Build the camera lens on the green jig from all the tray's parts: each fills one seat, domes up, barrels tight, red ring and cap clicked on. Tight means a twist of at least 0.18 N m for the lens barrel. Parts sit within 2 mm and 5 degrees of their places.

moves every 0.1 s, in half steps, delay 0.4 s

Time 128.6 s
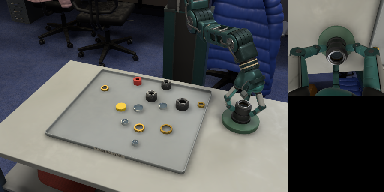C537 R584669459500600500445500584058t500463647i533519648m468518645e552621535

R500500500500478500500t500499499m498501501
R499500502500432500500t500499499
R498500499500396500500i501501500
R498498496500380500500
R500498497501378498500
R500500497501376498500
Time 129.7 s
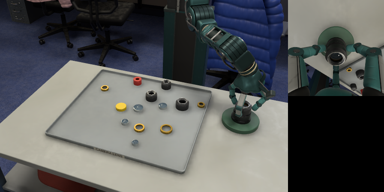C537 R583669458499600500400499492061t500461646i533519646m466520646e550612521

R499500502500604500500t500503504i492495497m508495498
R500498503500618500500t500508501i486492493m513493495
R500500503500622500500t500511499i486492493m514492494
R503502502500622500500t500512495i488493494m512493494
R503502502499622502500t500504499i495497498m505497498
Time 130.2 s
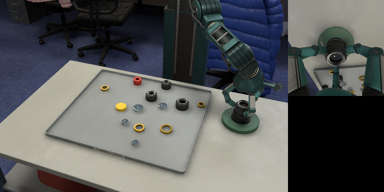C537 R583669458500600500411500454052t500465639i530517640m470517638e552604514

R503500502499620502500t500499500i500500501m500500501
R503500502497554500500t500498502i501501502m499501502
R502502501499460502500i502501503m498501503
R500502500499396502500t500497504i501501504m498501504
R500500497500378500500t500497504i501501504m498501504
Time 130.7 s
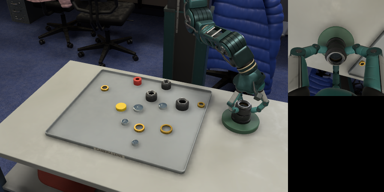C537 R583669458500600501417500556049t500466642i528516639m472516639e550619531

R498500496500376500500i501500504
R498500496500378500500t500500501i501501501m499500499
R500498497501384498500t500506494m502499494
R501498498501392498500t500506489i501501500
R500498500501428498500m503498494
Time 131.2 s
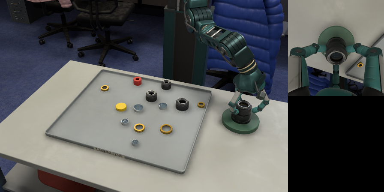C537 R583669459499600500404499529057t500462647i532519644m469518644e550617527

R498498499500506500500t500501498i498499499m501499500
R498500499499574502500t500501504i491495497m508496499
R499500502500608500500t500507502i484491493m513493496
R500500503500620500500t500510499i484491493m515492494
R502500501500624500500t500510497i487493495
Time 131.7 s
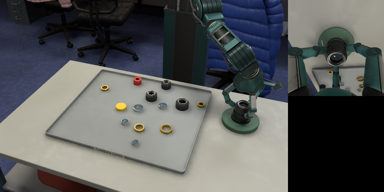C537 R583669459500600500421500439054t500467639i534519646m470517639e553600511

R503500502498622499500t500508497i491494496m509495496
R503500502497622500500t500502499i497498499m503498499
R503500502499606502500t500499501i500500501m500500501
R502500501499524502500i501501502m499501502
R502502501499436502500t500498503i501501503m498501503
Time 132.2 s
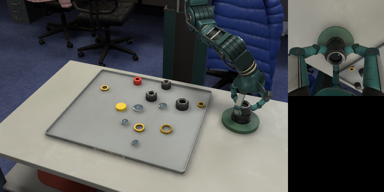C537 R583669458499600501401499512049t500466643i528516644m473516639e550615526

R498502499500388500500t500499502i500500503m498501503
R500502497500378500500
R498498496500376500500
R500498497501378498500t500501498i502501497m500500496
R501498498501388498500t500504493i497498489m502499494
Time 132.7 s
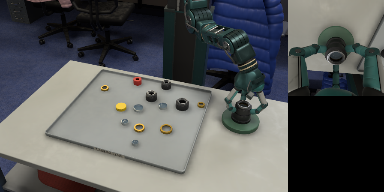C537 R583669459499600500421500562053t500464644i531518646m471517642e550620532

R500498500501396498500t500503492i500500494m502499494
R500498500500442500500i500500496m499500500
R500498500500518500500t500502501i497498501m505497499
R497500500500578500500t500505503i490494499m511494497
R498500503500608500500t500509501i485491496m516491493
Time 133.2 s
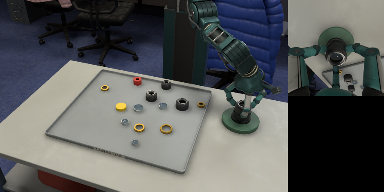C537 R583669458500600500408500460053t500465643i531518644m470517640e551606516

R500500503500618500500
R502502501500624500500t500509497i486492494
R500502503500624500500t500508496i489494495m510494495
R500502503500624500500t500502500i496498499m504498499
R503502502500606500500t500499501i500500501m500500501
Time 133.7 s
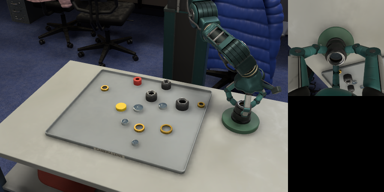C537 R583669458500600500402500479049t500467642i529517642m472516639e550609519

R502502504500526500500i501501502m499501502
R500502503499436502500t500498503i501501504m499501503
R498502499499388502500t500497504i501501504m498501504
R500502497500378500500i501500503
R500498497501378498500t500499502i500500502
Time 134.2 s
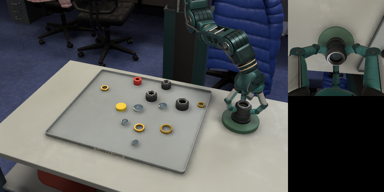C537 R583669458500600501433500575051t500466642i530517643m471517640e551620533

R500498497501380498500t500503497i501500496m500500496
R500498497501388498500t500505491i499499494m502499494
R498498499501398498500t500504491i499499494m502499494
R500498500501438498500t500501496i497499494m503498496
R500498500500510500500t500496504i497498494m499500501
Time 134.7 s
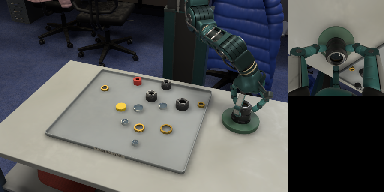C537 R583670459499600500400499501057t500463647i532519648m469518644e550613523

R500498500499570502500t500498505i499499500m502499500
R499500502500600500500t500504502i494497500m508495497
R500500503500614500500t500511497i488493498m514492493
R502500504498622499500t500512495i486492494m515491492
R503500502498624499500t500510496i488493495m512493494
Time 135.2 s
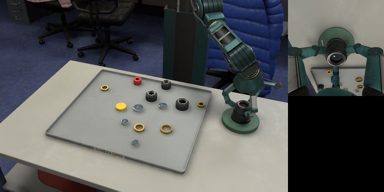C537 R583669458500600500417500444052t500465640i530517639m470517639e553601512

R503500502500622500500t500504499i495497498m505497498
R503500502500618500500t500499501i500500501m499500501
R504500501497584500500t500499501i501501502m498501502
Rt500498502i502501503m498501503
R501500498499508502500t500497504i501501504m498501504
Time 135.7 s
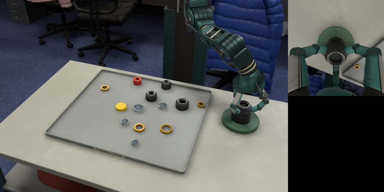C537 R583669459500600500408500540049t500466643i528516640m473516638e549618529

R500502500t500497504i501501504m498501504
Rt500498503i501500504m498501503
Ri500500502
Ri500500499m499501502
R500500500500482500500t500500498m498501501
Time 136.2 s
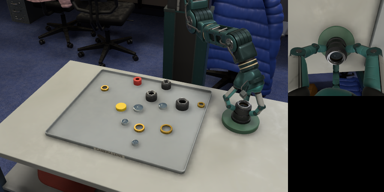C537 R583669459501600500446501584055t500463646i532518644m470517642e551621535

R497500500502436501500i501501499
R496500499502398501500
R497498495500380500500
R498498496501378498500t500500499
R500498497501376498500
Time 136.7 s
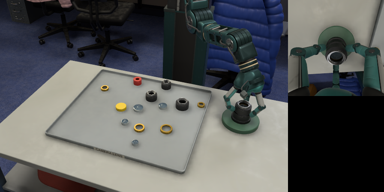C537 R583669459500600500442500582059t500461649i532519646m467519645e551621535

R500498500501380498500t500503495i497498494m504498494
R503498500501392498500t500505492i497498493m504498493
R501498498501404498500i497498493m504498493
R500498500501460498500i502501502m503498496
R500498500500532500500t500501501i499499500m501499500
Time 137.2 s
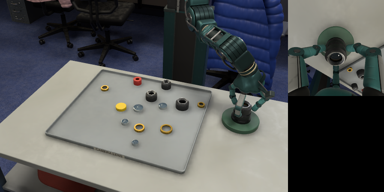C537 R583669458499600500400499494060t500461646i533519646m466519645e550612522

R499502502500582500500t500502504i493496498m506496499
R500500503500606500500t500507502i487492493m511494497
R500500503500618500500t500510499i487492493m513492494
R502502504500624500500
R503502502499624502500t500507498i491495496m508495496
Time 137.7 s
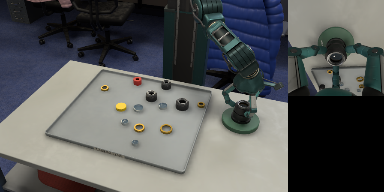C537 R583669458500600500415500447053t500465639i531518641m470517638e552602513

R502500504499622502500t500502499i498499499m502499499
R503500502497600500500t500499501i501500501m499500501
R502502501497516500500t500498502i501501502m499501502
R502502501499430502500t500498503i501501504m498501504
R498502499500386500500t500497504i501501505m498501505
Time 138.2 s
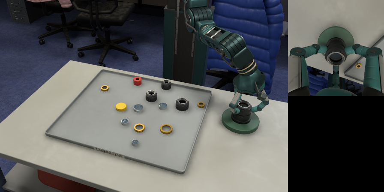C537 R583669458500600501411499545049t500466643i528516639m472516639e550618529

R500500497500378500500i501501504m498501504
R498500496500378500500t500498502i501500503
R500498497500380500500t500502498i498499496m501499495
R501498498501388498500t500507491i498499494m503499494
R498498499501400498500t500506490i498499494m503499494
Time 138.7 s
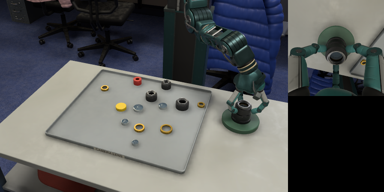C537 R583669459499600500409499541056t500463646i532518644m469518643e550618529

R498498499501446498500t500502493i502501500m501500498
R500498500500520500500t500501501i498499500m502499500
R500500500500574500500t500502504i492495498m508496498
R499500502500602500500t500507502i486492494m513492495
R499500502500616500500t500509499i487492494m513492494
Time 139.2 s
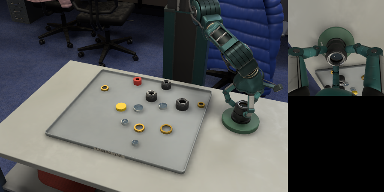C537 R583670458500600500417500444052t500466641i531518641m470517639e553601512

R502500501500622500500t500509497
R503500502500622500500t500508497i491494496m509494496
R503500502499622502500t500502500i496498499m504498499
R503500502499612502500t500499501i500500501m500500501
R502500501499534502500t500499501i501500502m499501502
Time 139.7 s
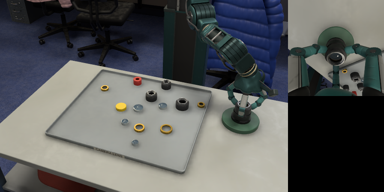C537 R583669458500600500400500499049t500466643i528516641m472516639e550612522

R500502503499442502500t500498503i501501503m499501503
R498502499500390500500t500497504i501501504m498501504
R500502497500378500500t500498503i501500504
R500498497500378500500m499501502
R498498499501378498500t500502498i500500497m500500497
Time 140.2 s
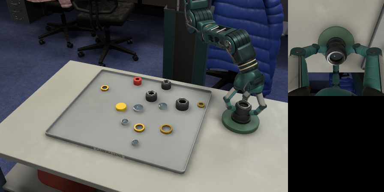C537 R583669459500600500434500575052t500465644i530518642m471517640e551621534

R500498500501386498500t500505492i499499494m502499494
R500498500501398498500t500504490i499499494m502499494
R500498500500434500500t500502493i497498493m503498495
R501498498500504500500t500500501i498499500m502499500
R500500500502564501500t500502504i494497500m507496499
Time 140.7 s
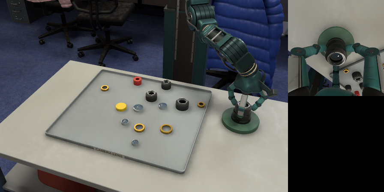C537 R583670458499600499402499481056t500463647i532518646m469518644e550610520

R499500502500598500500t500507502i490494499m512493496
R500500503500614500500t500509498i488493496m514492494
R500502503500622500500i489494496
R503502502500624500500t500509495i490494496m511493495
R502502504500624500500t500504499i496497499m505497498
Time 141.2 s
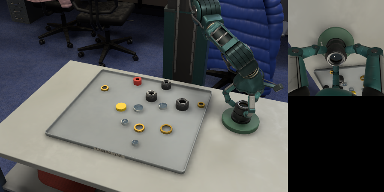C537 R583670458500600500414500448052t500466640i530517640m470517639e552604514

R502502504498622499500t500499501i500500501m500500501
R503500502498554499500t500498502i501501502m499501502
R502502501499460502500t500499502i501501503m499501503
R500502500499398502500t500498504i501501504m498501504
R500502497500380500500i501501504m498501504
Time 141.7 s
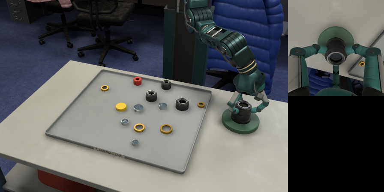C537 R583669458500600501417499556049t500466642i528516641m472516639e550619531

R498500496501376498500i500500503
R498498496501378498500t500500499i502501500m499501499
R500498497500386497500t500505493i503502500m502499494
R501496498498396499500t500505490m502499494
R500498500500420500500t500503493m503498494
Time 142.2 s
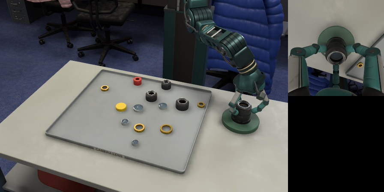C537 R583670459499600500404499529056t500463647i532518646m469518644e550617527

R498498499500488500500t500501500i497498499m502499500
R498500499500556500500t500502504i490494497m507496500
R497500500500596500500t500507501i484491494m512493497
R499500502500612500500t500509498i486492494m513493495
R502500501500620500500t500510495i488493494m512493493
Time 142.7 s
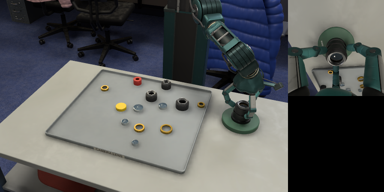C537 R583670459500600500421500439055t500467639i535520647m470517639e553600511

R503500502500622500500
R502500501500624500500t500505498i494496497m506497497
R502498501497624500500t500500501i500500501m500500501
R502498501497596500500t500499502i501500502m499500502
R503498500497550500500t500499502i501501503m499501503
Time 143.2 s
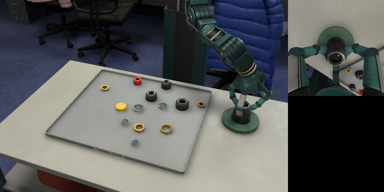C537 R583670459499600500401499511049t500467642i529517645m473516640e550614524

Rt500499503i500500503m499501503
hold
R500502500
hold
hold
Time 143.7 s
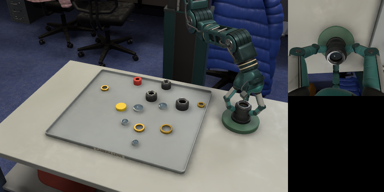C537 R583669459501600500445500584053t500465644i531518647m471517641e551621535

R502500501
hold
hold
hold
R499500502500450500500
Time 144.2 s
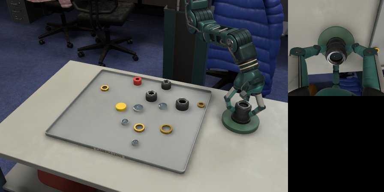C537 R583669459500600500446500584054t500464646i531518649m470517644e552621535

R499500502500402500500
R498500499500380500500
R500500497501378498500i498499499
R501498496501376498500
R501498496501378498500t500500496i504502500m499500496
R501498498501388498500t500503492i505503501m501499494
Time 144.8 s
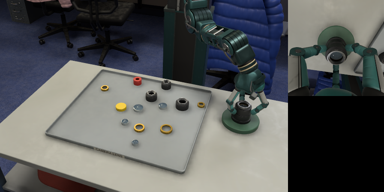C537 R583670459499600500421500561054t500464646i532518650m470517644e550620532

R500498500500400500500i505503501m502499494
R500498500500440500500m498501502
R500498497500510500500t500501498
R498502499500570500500
R499502502500602500500t500501500i499499500m502499499
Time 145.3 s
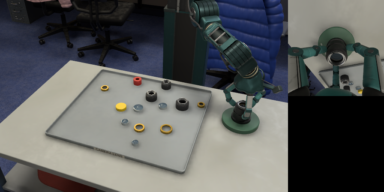C537 R583670459500600500412500452056t500466641i535520650m470517639e551606515

R499500502500616500500t500502503i492495498m508495496
R499500502500622500500t500506502i485491496m513493494
R499502502500622500500t500507499i485491495m512493494
R502502501499622502500t500503498i498499499m503498499
R502500501499616502500t500499498i505503501m497502501
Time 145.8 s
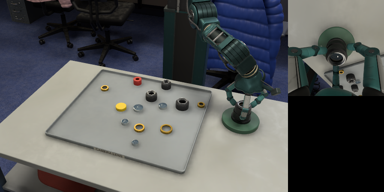C537 R583670458500600500401500486057t500467638i536521650m469518641e551609518

R500500500498544499500t500498500i506503503m496502503
R499500502500452500500
R497500500500392500500t500500501i502501501
R500500500500376500500t500501500i499499498
R500500497501376498500t500501499i497498495
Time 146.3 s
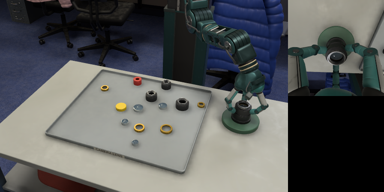C537 R583669459500600500437500577053t500466640i533519649m472516640e551621534

R501500498501378498500t500499500i500500498m500500498
R501498498501386498500t500498502i497498492m503498494
R500498500501398498500t500498503i493496489
R500496500501426498500i493496492m499500500
R500498500500496500500t500503500i499500504m503498501
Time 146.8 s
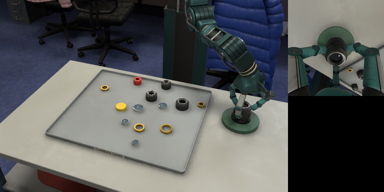C537 R583670458499600500400499494056t500465640i534519648m469518643e550614524

R502500501502560501500t500508498i495497505m508495499
R499500504500598500500t500512496i489494501m514492495
R500498503500612500500i488493496m513492494
R502500504500620500500t500510494i488493493m513492492
R503500502500622500500
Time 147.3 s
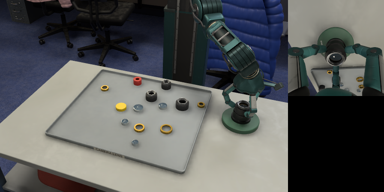C537 R583670458500600500415500447052t500465643i530517643m470517640e553600511

R503498502498624499500
R503498502497624500500t500508496
R503496500497594500500i486492494m510494495
R500498500498548499500
Ri485491493m508496496
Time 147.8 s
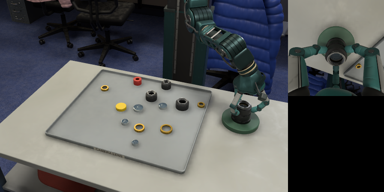C537 R583670459500600501410499544048t500467641i530517644m473516638e550617528

hold
Rt500509496i486491494m508496497
Rt500504499i493496498m504498499
Rt500500501i500500501m501500500
Rt500499502i501500502m499500500
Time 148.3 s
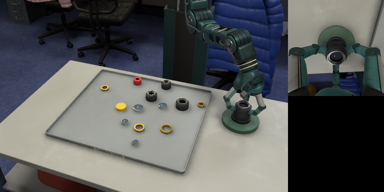C537 R583670459501600500444501583049t500466641i530517644m474515637e551621535

R498500499500504500500i501501503m499501500
Rt500498503i502501504m499501499
R503502500t500497504i502501505m498501500
Rt500495505i504502504m492504509
R500500500t500497502i502501500m491505511
Ri501500497m495503507
Rt500502498i501500498m501499500
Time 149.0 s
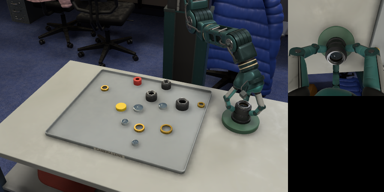C537 R583669459501600499445501584054t500464644i532519648m472516638e551621535

R499484502t500506494i497498493m508495490
R499458502t500506491i492496488m505497493
R478444506502504501500t500503494i492495489m504498493
R446446511502510501500t500499500i497498493m504498496
R415460518500518500500t500496506i501501501m501499500
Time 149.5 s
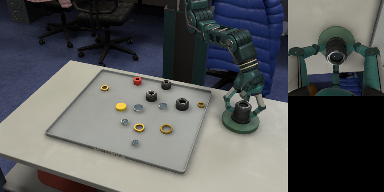C537 R583670459500600500446501584064t500460647i535520649m464521647e551621535

R396476523500522500500t500502502i497498499m505497498
R388490524502524501500t500500499i499499500m501499499
R388498524502524501500t500506492
R390502523502526501500t500506492i496498497m504498497
R389506522502528501500t500503496i500500499m499500500
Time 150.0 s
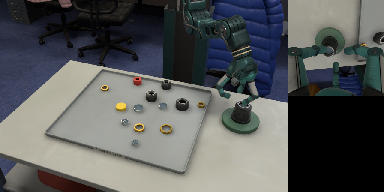C537 R574658461500600499452501587050t500464643i527516637m472516637e548623536

R389510522502528501500t500500501i498499498m503498499
R388514524500528500500t500503500i494497498m506497498
R388516524500528500500t500501500i502501501m499501501
R389518522500528503500t500500499
R392522522500530503500
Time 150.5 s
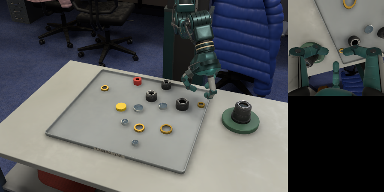C537 R544657466500600500473500596040t500470636i524514635m476514635e538627544

R393528523502530501500
R394532522500528500500
R397538521499526502500
R418540517500522503500
R447540512500514503500
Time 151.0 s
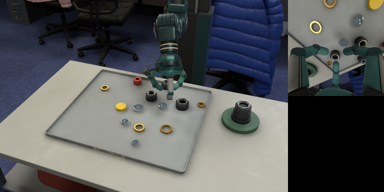C537 R515662472500600500498500600042t500470636i525515636m475514636e529629549

R474532505
R493522502500502500500
R500512500
R500508500
hold
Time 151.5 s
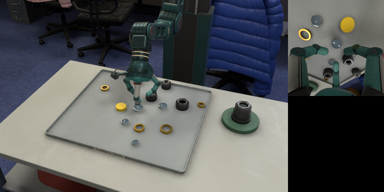C537 R493671477500600500519500598043t500470636i526515636m474515637e524629552

hold
hold
hold
hold
R501498498
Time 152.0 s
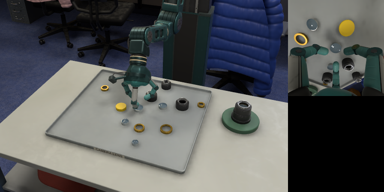C537 R491675477500600500520500598043t500470636i526515636m474515637e524629552

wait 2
R500504500
R501520498
R501538498t500504500i498499500m503499500
R501544498t500506500i496498500m504497500
R501540498t500506500
R500526500t500504500i496498500m504497500
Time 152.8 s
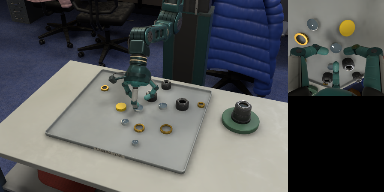C537 R492675477500600500520500598043t500470636i526515636m474515637e524629552

Rt500503500i496498500m504497500
Rt500497500i500500501m504497500
Rt500499499i498499499m502499498
Rt500501498i497498498m503498497
Rt500502499m502499498
